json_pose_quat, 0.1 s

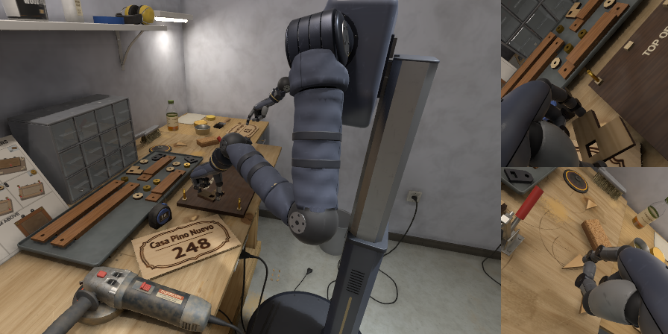R 453 -426 164, 0 0 -100, 98 20 0, 0, tips 33 78 94, 29 109 122, 5 40 64, -10 38 59, -22 37 54. L 371 161 107, 0 -1 -100, -100 9 0, 39, tips 15 -10 124, 15 -83 125, 6 -45 62, -10 -42 56, -22 -42 51. Base. Camera -63 796 586, 37 -81 -45, -90 -43 4
{"right": {"position": [0.453, -0.426, 0.164], "rotation": [0.001, 0.634, 0.774, 0.000], "gripper": 0.000, "thumb": [0.033, 0.078, 0.094], "index": [0.029, 0.109, 0.122], "middle": [0.005, 0.040, 0.064], "ring": [-0.010, 0.038, 0.059], "little": [-0.022, 0.037, 0.054]}, "left": {"position": [0.371, 0.161, 0.107], "rotation": [0.002, 0.675, -0.738, 0.003], "gripper": 0.039, "thumb": [0.015, -0.010, 0.124], "index": [0.015, -0.083, 0.125], "middle": [0.006, -0.045, 0.062], "ring": [-0.010, -0.042, 0.056], "little": [-0.022, -0.042, 0.051]}, "base": [0.000, 0.000, 0.000]}

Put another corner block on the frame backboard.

{"right": {"position": [0.452, -0.426, 0.164], "thumb": [0.033, 0.078, 0.095], "little": [-0.022, 0.038, 0.055]}, "left": {"position": [0.355, 0.132, 0.104], "rotation": [-0.001, 0.728, -0.686, 0.000], "gripper": 0.023, "thumb": [0.015, -0.022, 0.123], "index": [0.015, -0.072, 0.125], "little": [-0.022, -0.042, 0.050]}}
